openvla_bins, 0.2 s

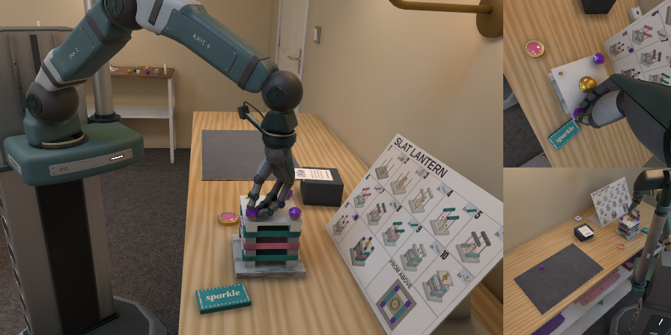R 10 77 805, -55 84 2, 66 42 62, 10, tips 16 35 125, 21 61 125, 4 60 126. Base. Camera 545, 5 -92 -39

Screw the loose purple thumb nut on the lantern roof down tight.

128 128 128 128 141 135 0 128 129 127 128 124 127 128 127 128 128 128 128
